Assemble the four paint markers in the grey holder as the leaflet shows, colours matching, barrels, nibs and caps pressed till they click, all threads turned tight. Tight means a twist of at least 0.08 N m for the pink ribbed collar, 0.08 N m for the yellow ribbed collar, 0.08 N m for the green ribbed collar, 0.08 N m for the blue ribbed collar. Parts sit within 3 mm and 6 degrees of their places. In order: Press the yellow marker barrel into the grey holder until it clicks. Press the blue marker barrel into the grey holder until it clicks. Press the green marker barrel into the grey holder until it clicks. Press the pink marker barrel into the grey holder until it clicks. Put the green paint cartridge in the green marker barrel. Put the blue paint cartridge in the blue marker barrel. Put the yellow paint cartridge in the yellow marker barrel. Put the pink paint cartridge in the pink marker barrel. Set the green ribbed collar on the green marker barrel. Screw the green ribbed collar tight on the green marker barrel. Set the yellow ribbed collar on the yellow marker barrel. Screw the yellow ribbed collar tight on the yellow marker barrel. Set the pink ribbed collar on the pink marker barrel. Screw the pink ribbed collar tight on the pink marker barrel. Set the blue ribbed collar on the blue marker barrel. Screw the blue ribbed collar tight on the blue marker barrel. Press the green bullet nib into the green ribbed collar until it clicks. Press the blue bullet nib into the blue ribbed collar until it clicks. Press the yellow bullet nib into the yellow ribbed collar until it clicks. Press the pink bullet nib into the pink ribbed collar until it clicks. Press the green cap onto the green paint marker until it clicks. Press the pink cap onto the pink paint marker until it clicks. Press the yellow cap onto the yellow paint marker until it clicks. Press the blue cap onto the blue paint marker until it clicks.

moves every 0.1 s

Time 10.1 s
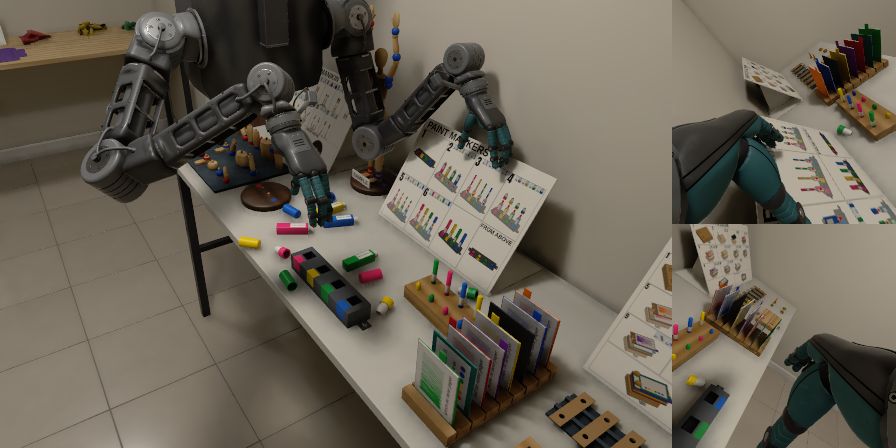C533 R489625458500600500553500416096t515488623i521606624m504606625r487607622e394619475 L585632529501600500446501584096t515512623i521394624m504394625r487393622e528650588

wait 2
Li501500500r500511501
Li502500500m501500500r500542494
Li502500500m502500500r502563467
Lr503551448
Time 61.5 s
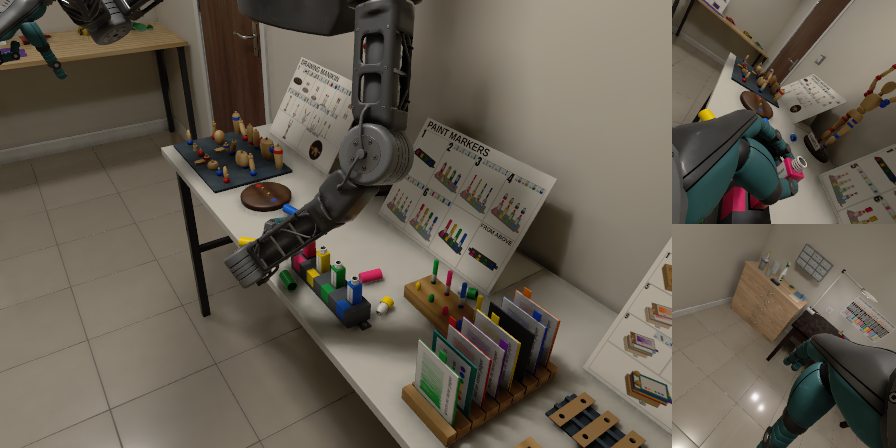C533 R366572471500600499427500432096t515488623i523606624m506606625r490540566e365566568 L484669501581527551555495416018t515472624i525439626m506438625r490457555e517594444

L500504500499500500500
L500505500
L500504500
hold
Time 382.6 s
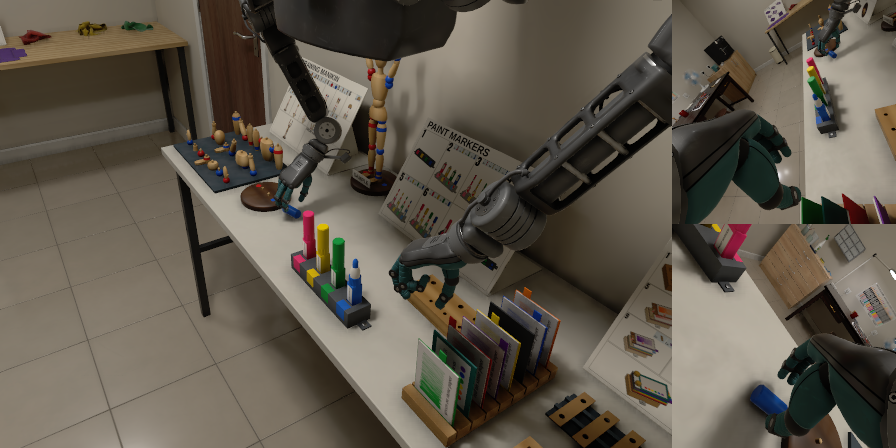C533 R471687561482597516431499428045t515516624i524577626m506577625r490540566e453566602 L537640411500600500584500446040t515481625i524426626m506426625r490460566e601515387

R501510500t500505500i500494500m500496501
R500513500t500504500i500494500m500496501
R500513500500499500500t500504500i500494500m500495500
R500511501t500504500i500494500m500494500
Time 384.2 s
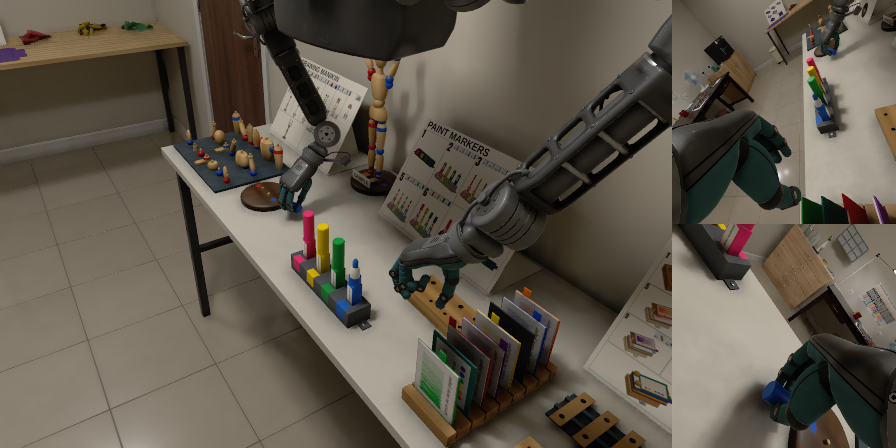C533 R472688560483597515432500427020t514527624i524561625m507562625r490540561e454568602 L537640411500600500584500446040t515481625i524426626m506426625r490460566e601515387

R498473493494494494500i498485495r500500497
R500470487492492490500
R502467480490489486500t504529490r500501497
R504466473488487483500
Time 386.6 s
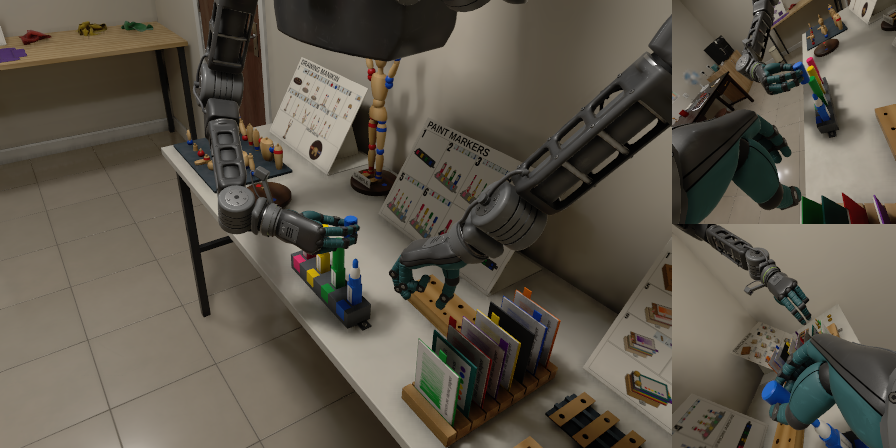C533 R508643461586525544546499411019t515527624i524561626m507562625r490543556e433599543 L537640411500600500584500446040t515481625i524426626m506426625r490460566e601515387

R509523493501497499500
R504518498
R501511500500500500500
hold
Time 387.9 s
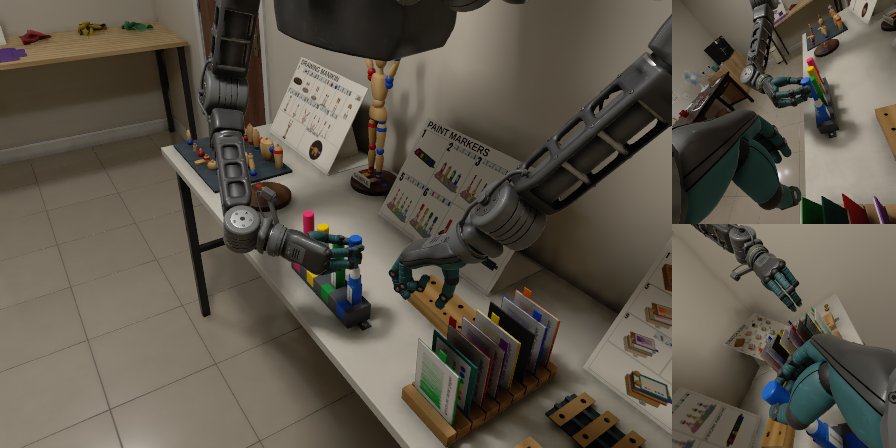C533 R510652459584526547548504412019t515527624i524561626m507562625r490543556e437601535 L537640411500600500584500446040t515481625i524426626m506426625r490460566e601515387

R500514500
R500515500
R500514500
R500513500
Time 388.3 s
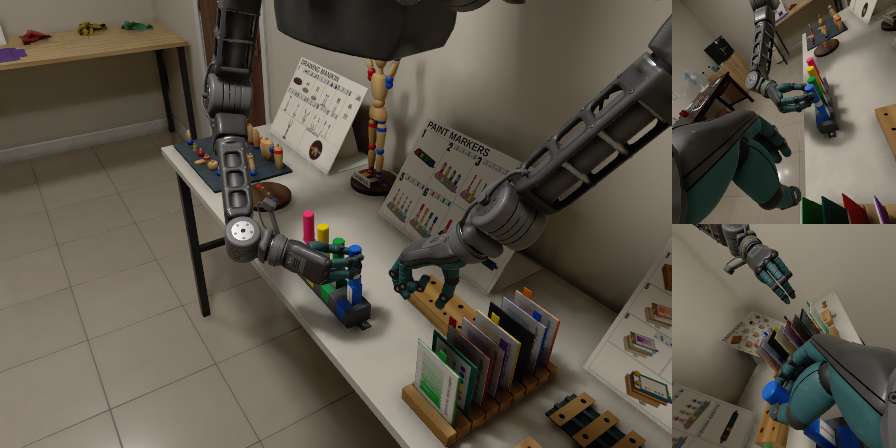C533 R510658459585526547547503412019t515527624i524561626m507562625r490543556e440602532 L537640411500600500584500446040t515481625i524426626m506426625r490460566e601515387

R500510500
R500508500
R499508501
R499507500500500501500
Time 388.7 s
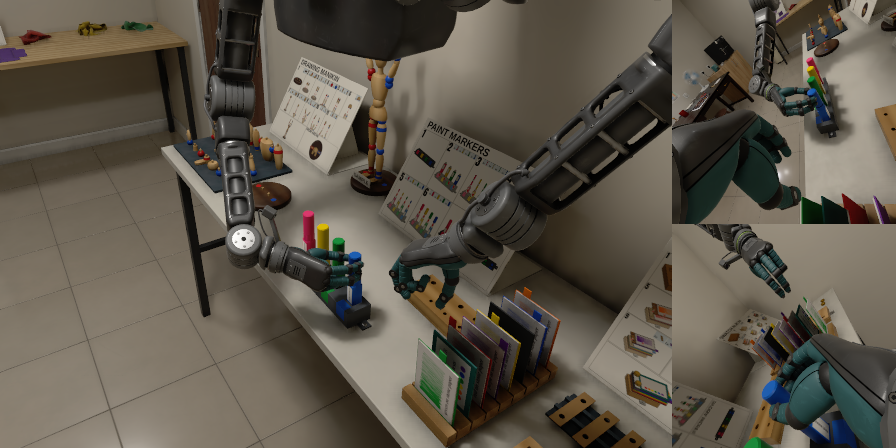C533 R510662459585526547547503412019t516527624i524561626m507562625r490543556e442602530 L537640411500600500584500446040t515481625i524426626m506426625r490460566e601515387

R499505500
R499506501
R499506502
R499507502
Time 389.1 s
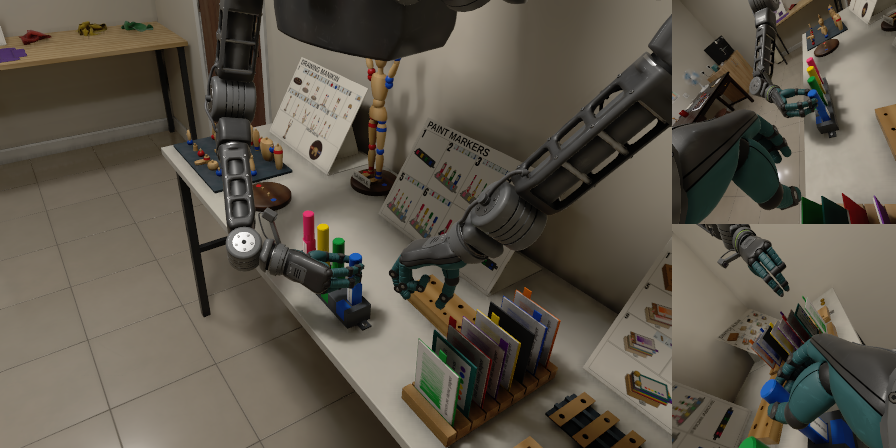C533 R510663458585526547548503412019t518527624i524561626m507562625r490543556e442602529 L537640411500600500584500446040t515481625i524426626m506426625r490460566e601515387

R498506502500500502500
hold
hold
R499503501500500500500t499522493i498488496m498491497
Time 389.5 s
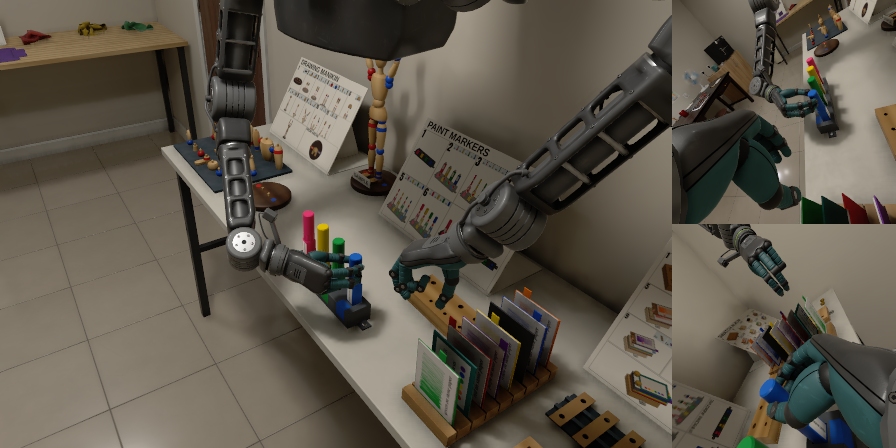C533 R510663458584527547548503412019t519527624i525562626m507562625r490543556e442602529 L537640411500600500584500446040t515481625i524426626m506426625r490460566e601515387

R499500500t499508498i499496499m499497499e496499498
R500500499t500499500i500501500m500501500
R498500499t501497500i500503500m501503500
R494499497t501496500i500505500m501505500
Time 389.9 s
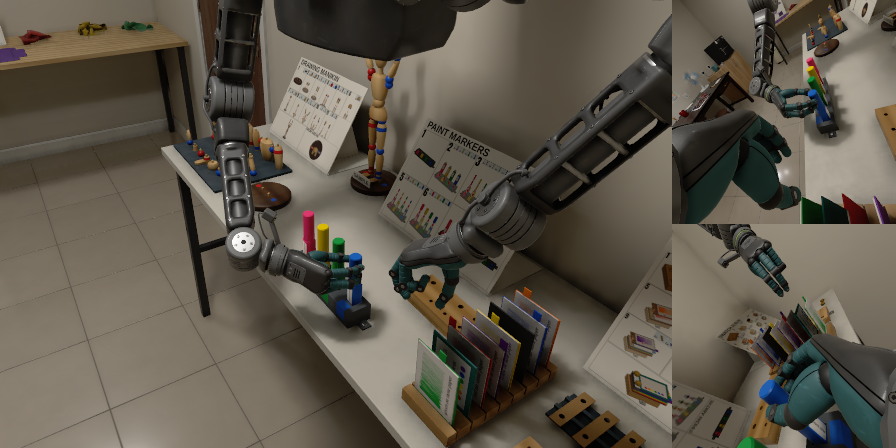C533 R510663458584527547548503412025t519524625i525564626m507564625r490543556e441602529 L537640411500600500584500446040t515481625i524426626m506426625r490460566e601515387

R488496493t498486499i499518499m500516500r500498504
R482493489t497488499i499516499r500499505
R476490486t497493500i499510499m499510500r500499505
R471484484t498500500r500499506
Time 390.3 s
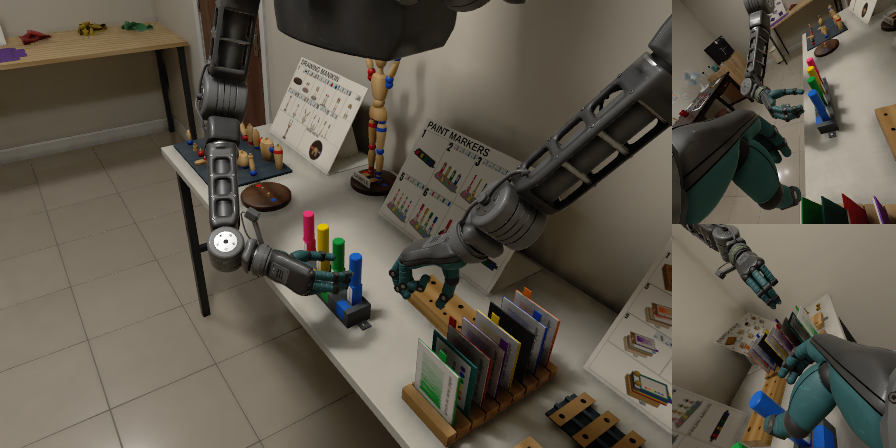C533 R501659453584527547548503412052t516513624i524580625m507579625r490542561e438601527 L537640411500600500584500446040t515481625i524426626m506426625r490460566e601515387

R470478483
R474475486r500499504
R480476489
R487480493
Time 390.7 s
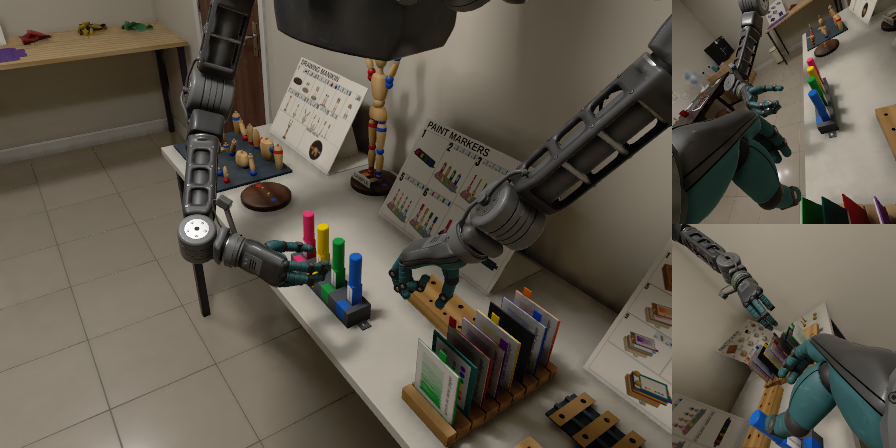C533 R490649447584527547548503412050t516514624i524579625m507579625r490540566e431599526 L537640411500600500584500446040t515481625i524426626m506426625r490460566e601515387

R492486495
hold
R500498500
hold
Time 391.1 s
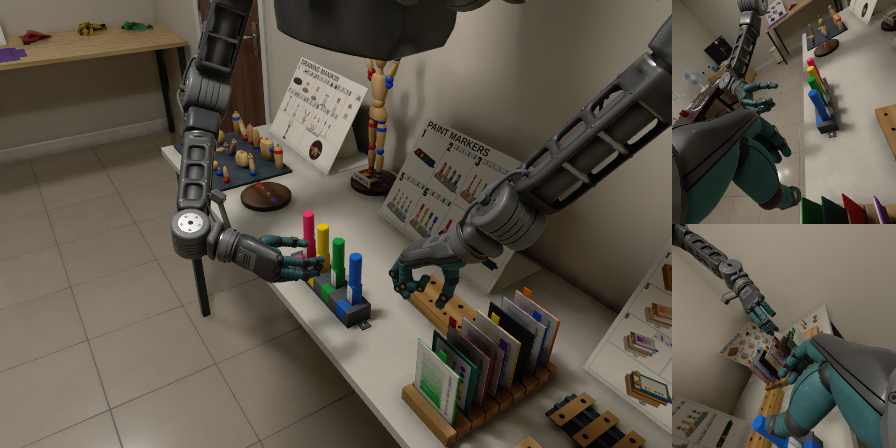C533 R489646447584527547548503412050t516514624i524579625m507579625r490540566e429598526 L537640411500600500584500446040t515481625i524426626m506426625r490460566e601515387

hold
hold
hold
hold
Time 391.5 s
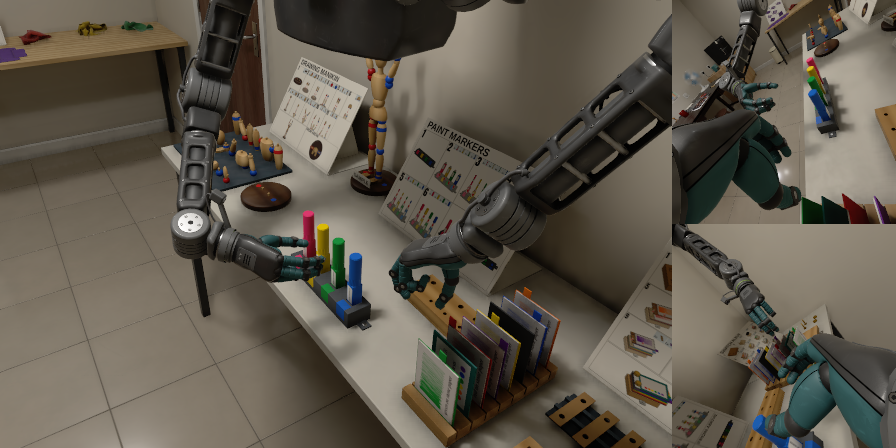C533 R489646447584527547548503412050t516514624i524579625m507579625r490540566e429598527 L537640411500600500584500446040t515481625i524426626m506426625r490460566e601515387

hold
hold
hold
hold
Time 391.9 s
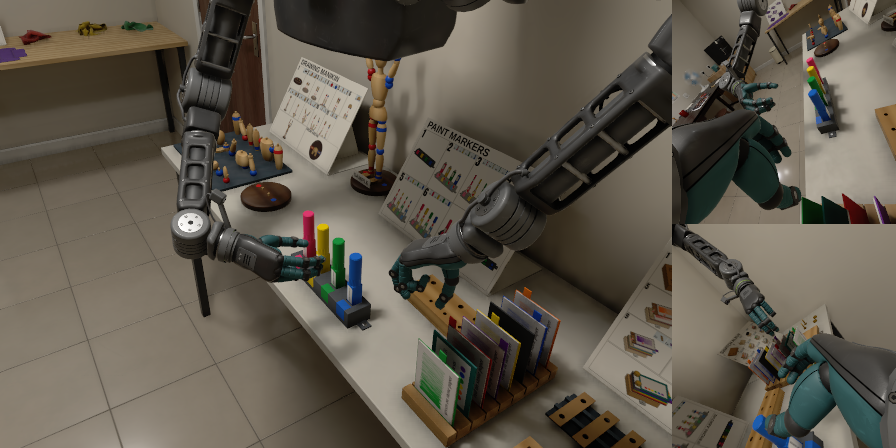C533 R489646447584527547548503412050t516514624i524579625m507579625r490540566e429598527 L537640411500600500584500446040t515481625i524426626m506426625r490460566e601515387

done
